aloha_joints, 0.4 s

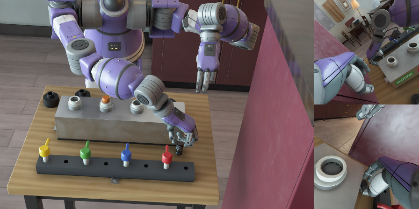R joints 125 -11 -82 38 102 -62 -32, 611 195 876, 0 0 -100, 22 98 0, 22, tips 15 29 125, 24 66 126, 6 66 125, -10 40 66. L joints 110 67 -40 120 78 -96 37, 490 267 1008, 0 0 -100, -99 15 0, 37, tips 15 -21 125, 24 -73 126, 6 -73 125, -10 -41 66. Torso joints 286. Base. Camera 1550 -22 1789, -77 11 -63, 10 99 5
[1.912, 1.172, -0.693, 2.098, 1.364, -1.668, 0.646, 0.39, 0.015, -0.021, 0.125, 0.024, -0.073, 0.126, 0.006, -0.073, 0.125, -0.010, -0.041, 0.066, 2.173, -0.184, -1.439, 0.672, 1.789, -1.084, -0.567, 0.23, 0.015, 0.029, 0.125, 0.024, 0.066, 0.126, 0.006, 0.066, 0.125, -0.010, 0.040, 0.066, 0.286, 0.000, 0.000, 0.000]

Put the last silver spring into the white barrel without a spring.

[1.911, 1.173, -0.693, 2.099, 1.363, -1.666, 0.646, 0.39, 0.015, -0.021, 0.125, 0.024, -0.073, 0.126, 0.006, -0.073, 0.125, -0.010, -0.041, 0.065, 2.160, -0.179, -1.442, 0.684, 1.780, -1.074, -0.564, 0.00, 0.016, 0.046, 0.119, 0.023, 0.057, 0.123, 0.006, 0.059, 0.122, -0.010, 0.040, 0.063, 0.286, 0.000, 0.000, 0.000]
